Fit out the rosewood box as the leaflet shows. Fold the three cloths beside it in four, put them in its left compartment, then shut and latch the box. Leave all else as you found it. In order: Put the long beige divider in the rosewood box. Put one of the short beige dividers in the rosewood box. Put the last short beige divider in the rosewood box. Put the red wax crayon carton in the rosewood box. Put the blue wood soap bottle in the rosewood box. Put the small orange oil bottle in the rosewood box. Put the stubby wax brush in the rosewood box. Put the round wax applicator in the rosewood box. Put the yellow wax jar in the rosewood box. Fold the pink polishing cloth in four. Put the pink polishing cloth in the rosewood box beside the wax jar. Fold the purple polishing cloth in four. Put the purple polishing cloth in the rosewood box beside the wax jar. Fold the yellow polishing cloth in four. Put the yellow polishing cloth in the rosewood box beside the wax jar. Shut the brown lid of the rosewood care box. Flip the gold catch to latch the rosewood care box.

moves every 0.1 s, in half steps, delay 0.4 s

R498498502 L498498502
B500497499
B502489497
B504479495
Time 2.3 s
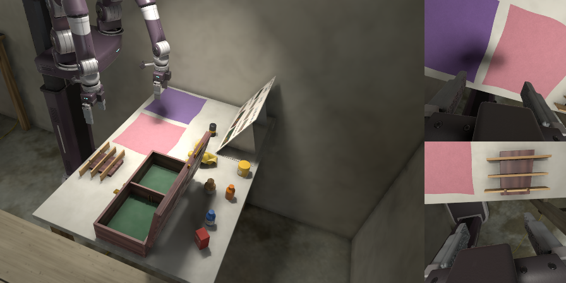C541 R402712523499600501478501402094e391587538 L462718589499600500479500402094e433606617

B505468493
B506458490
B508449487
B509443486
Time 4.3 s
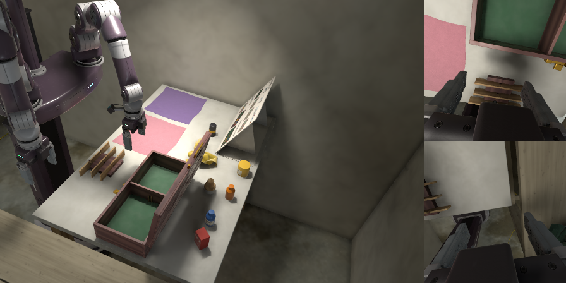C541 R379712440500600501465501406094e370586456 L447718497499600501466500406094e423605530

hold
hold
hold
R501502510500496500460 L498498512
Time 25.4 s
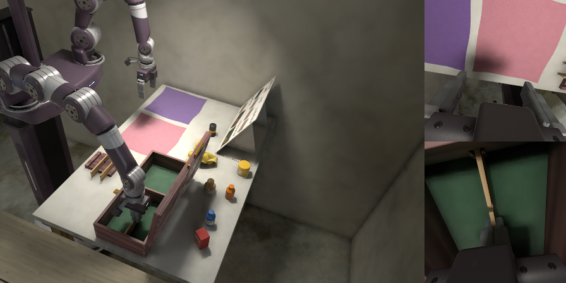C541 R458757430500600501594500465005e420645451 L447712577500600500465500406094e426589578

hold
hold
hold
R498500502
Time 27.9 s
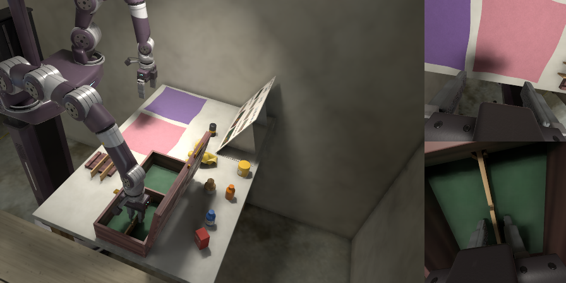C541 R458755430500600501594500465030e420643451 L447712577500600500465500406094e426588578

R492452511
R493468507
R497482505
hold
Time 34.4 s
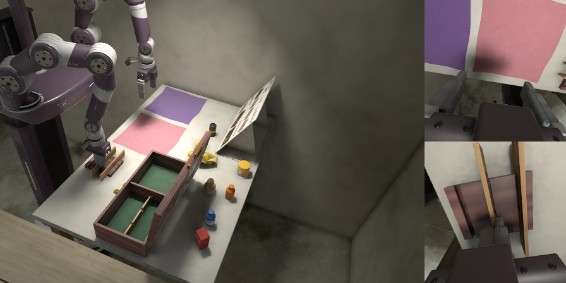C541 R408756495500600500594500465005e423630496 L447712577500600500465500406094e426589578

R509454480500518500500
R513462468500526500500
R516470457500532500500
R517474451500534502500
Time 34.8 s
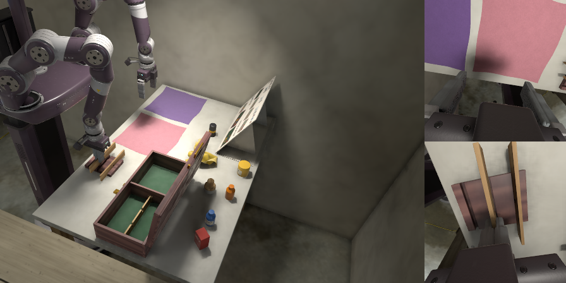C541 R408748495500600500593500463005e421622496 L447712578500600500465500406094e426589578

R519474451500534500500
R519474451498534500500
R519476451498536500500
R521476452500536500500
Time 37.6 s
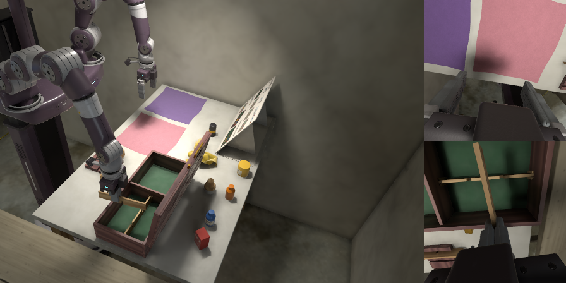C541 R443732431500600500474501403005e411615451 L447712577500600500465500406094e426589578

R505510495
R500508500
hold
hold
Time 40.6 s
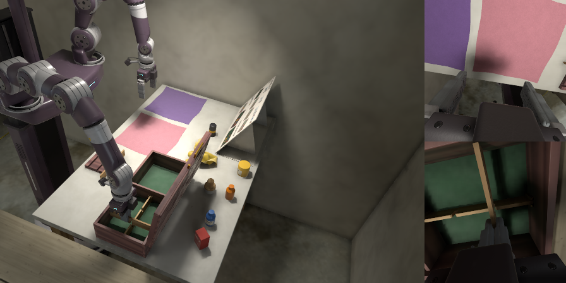C541 R450749424500600501465501406005e416634447 L447712577500600500465500406094e425589578

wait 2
R498500500
R498502500
R498504500
R498508500
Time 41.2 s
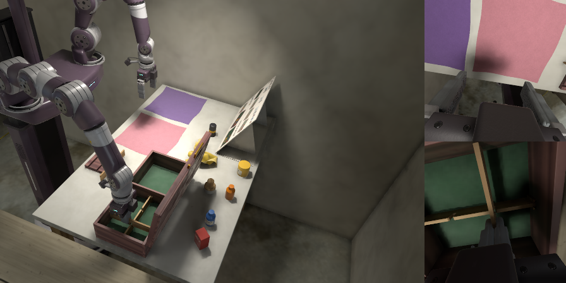C541 R450751424501600500465501406005e416636446 L447712577500600500465500406094e425589578

R498510500
R500510500
R500506502
R498504502
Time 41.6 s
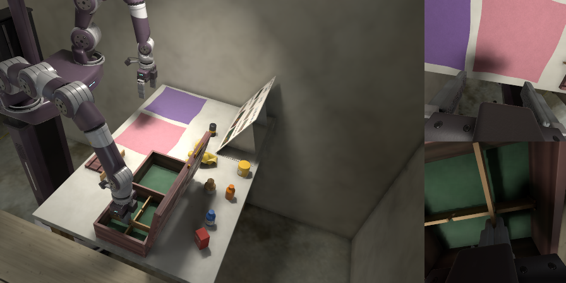C541 R450752424501600500465501406005e416637446 L447712577500600500465500406094e426589578

hold
hold
hold
R498500500
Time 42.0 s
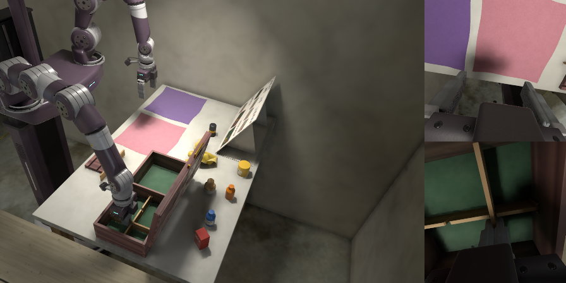C541 R450754424501600500465501406005e417639446 L447712577500600500465500406094e426589578

R498502500
R498504500
R500506502
R500508502
R498510500
R498508500
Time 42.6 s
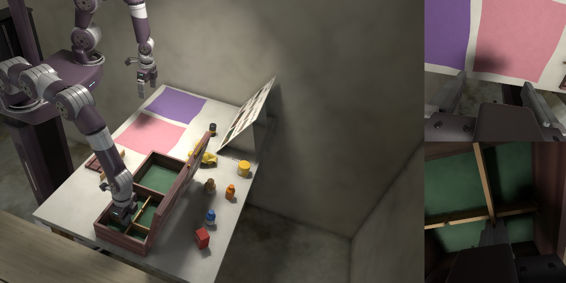C541 R450755424501600500465501406005e417640446 L447712577500600500465500406094e426589578

R496508501
R498510500
R498512500
hold
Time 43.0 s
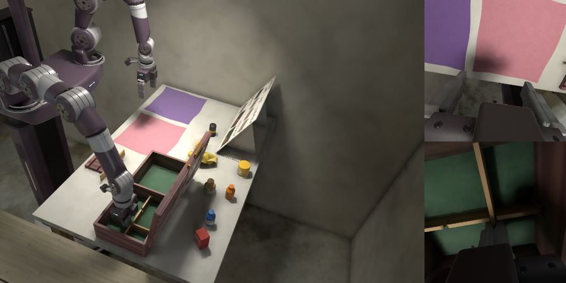C541 R450756424500600501465501406005e417642446 L447712577500600500465500406094e426589578

hold
R496508501500498500525
R496506501
R498500500
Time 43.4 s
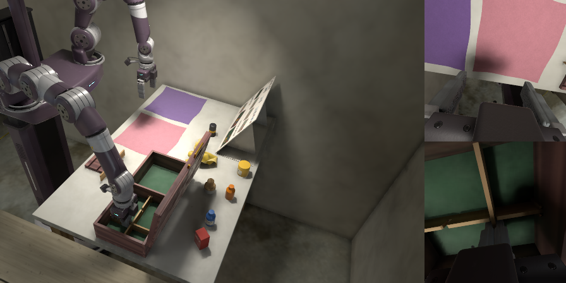C541 R450757424500600500465501406005e417642446 L447712578500600499465500406094e426589578

R500490500
R498490502
R496494503
hold
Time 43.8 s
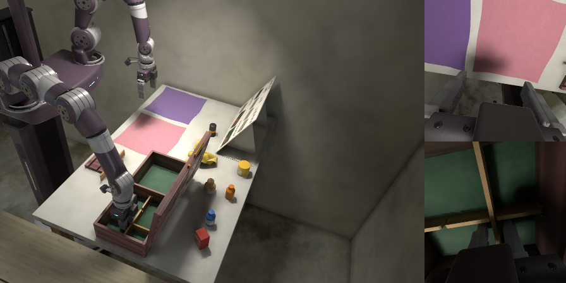C541 R450758424500600501466501406030e417643446 L447712577500600500465500406094e426589578

hold
R498492500
R498480500
R498464502
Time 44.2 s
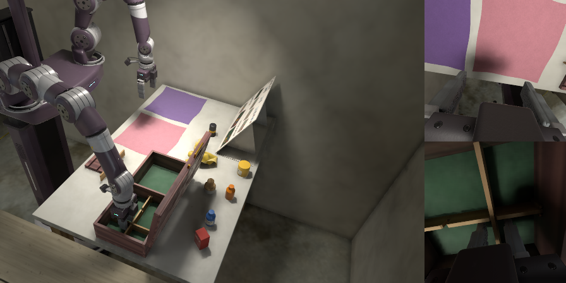C541 R450756424500600500466500406030e417642446 L447712577500600500465500406094e425589578

R498452502
R495438507500498500500
R491432509500492500500
R485436518500486500500
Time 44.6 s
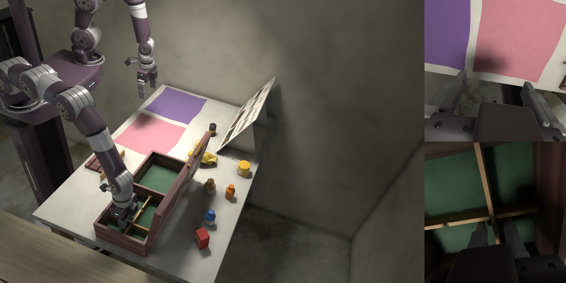C541 R450755424500600500466501406030e417640446 L447712577500600500465500406094e426589578

R480448527500478500500
R475466536500472500500
R472484543500466502500
R470494545500464502500
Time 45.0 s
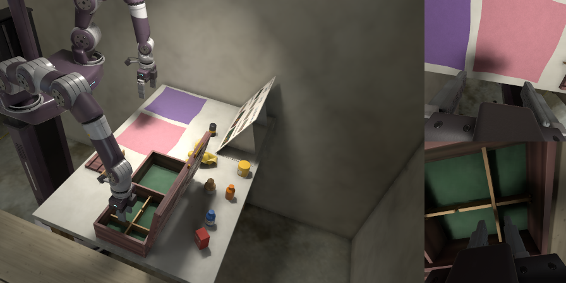C541 R449743425501600500468500405030e415629448 L447712577500600500465500406094e426589578

R471496547500464502500
R470496545500464500500
R470496545500464500500
R470494545500464500500
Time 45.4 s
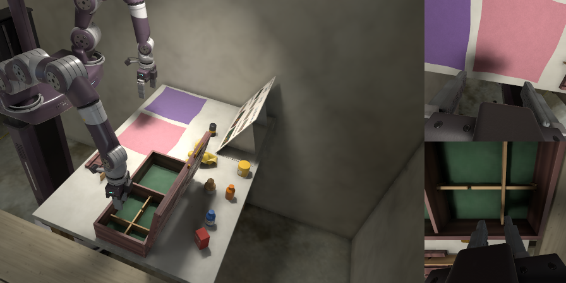C541 R445736431501600500486500401030e413619451 L447712577500600500465500406094e426589578

R471494547502466502500
R471496547502466502500
R471500549500464500500
R473504553500464500500
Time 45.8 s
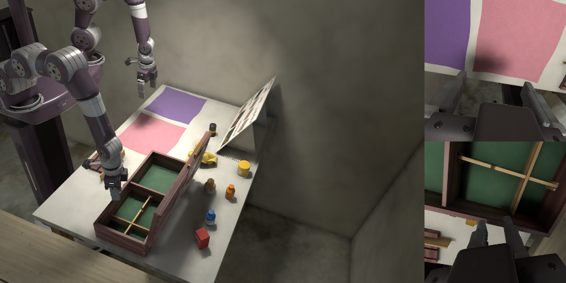C541 R439735441501600500513500401030e412614456 L447712577500600500465500406094e426589578

R474508558500464502500
R477512562500464500500
R477514564500464500500
R479514564500466500500
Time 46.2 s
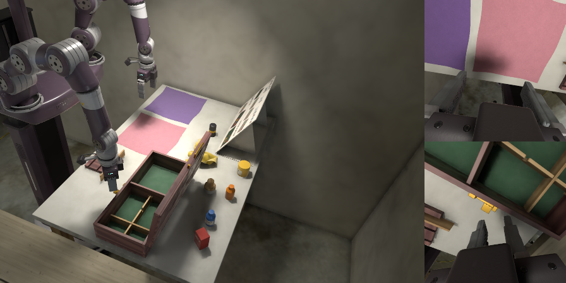C541 R433735450501600500538500407030e412611460 L447712577500600500465500406094e426589578

R479514564500466500500
R477516564502464500500
R477516564502464500500
R477514564502464500500
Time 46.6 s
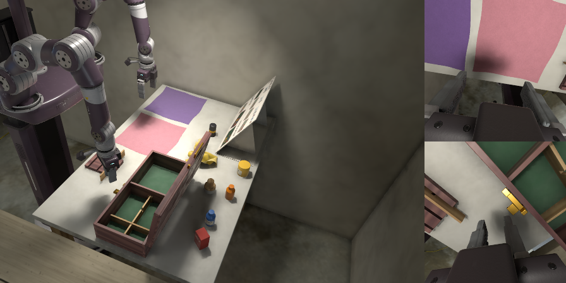C541 R428737463500600500561500420030e415611468 L447712577500600500465500406094e426589578

R477516564500466500500
R478520558500468500500
R479526552500470500500
R483536537502478500500
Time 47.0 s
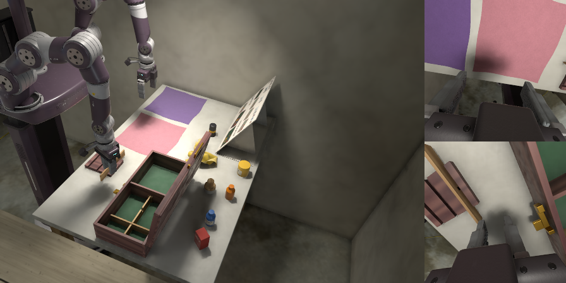C541 R424741476500600500579500439030e418614477 L447712577500600500465500406094e426589578

R489544524502486500500
R496544511
R498538502
R498528500
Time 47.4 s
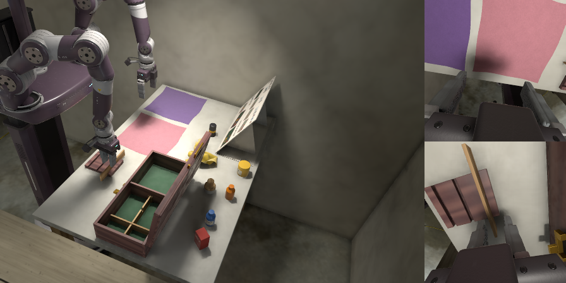C541 R420745488500600500591500459030e420618488 L447712578500600500465500406094e426589578

R496518501
Re381514500
R498500498e378506498
Re378504498
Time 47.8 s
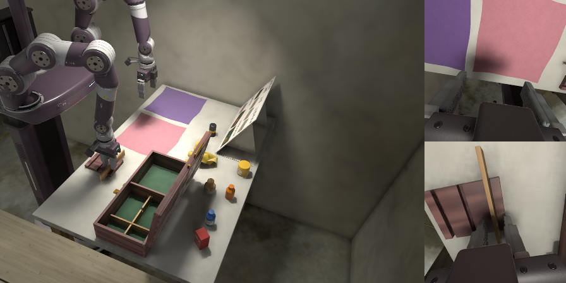C541 R419754492499600500594501465030e423627491 L447712577500600500465500406094e426589578

Re378504498
Re378504498
Re378504498
Re378504498
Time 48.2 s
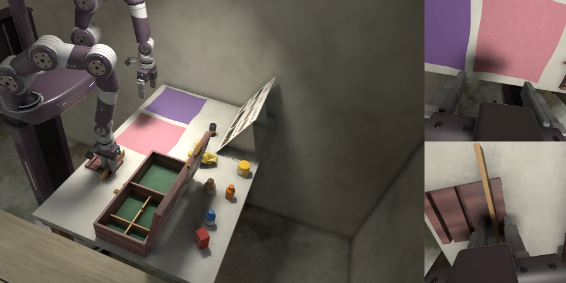C541 R419757492500600501594500465030e424630492 L447712577500600500465500406094e426589578

hold
hold
R500500498500500500470
hold
R498498500
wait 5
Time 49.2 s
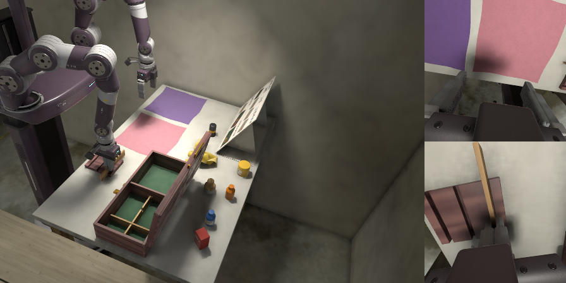C541 R419757492500600501594501465005e424630491 L447712577500600500465500406094e426589578

hold
hold
hold
Re512502500 Le498500500
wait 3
R498494500
R498488500
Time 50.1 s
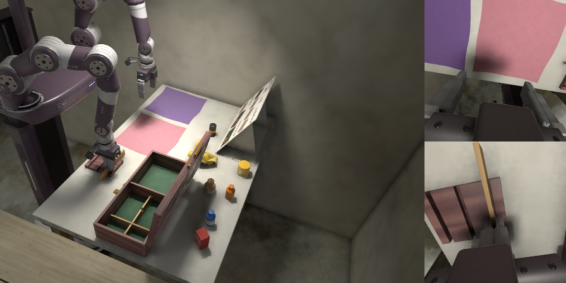C541 R419757492500600501594501465005e425630491 L447712577500600500465500406094e425589578

R498478500
R498468498
R500458498500502500500
R501452496500506500500
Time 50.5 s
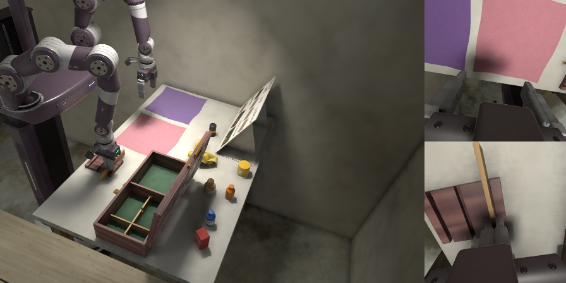C541 R419756492500600501594501465005e426629491 L447712577500600500465500406094e425589578

R505450491500512500500
R508454483500520500500
R510462472500528500500
R513470466500532500500
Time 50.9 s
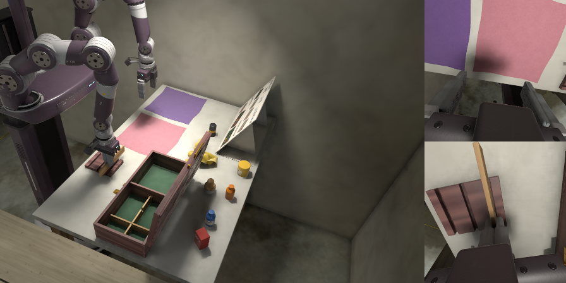C541 R419749492500600501593500464005e424623491 L447712577500600500465500406094e425589578

R517472463500536500500
R517474463500538500500
R517474463500536500500
R517474463500536500500
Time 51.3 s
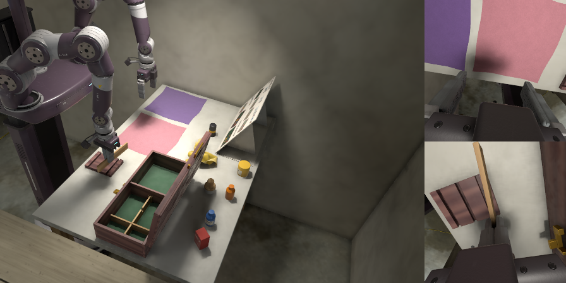C541 R421740487500600501586500449005e420614488 L447712578500600499465499406094e425589578

R517478465500532500500
R516482469500528500500
R516486471502528500500
R519490467502532500500
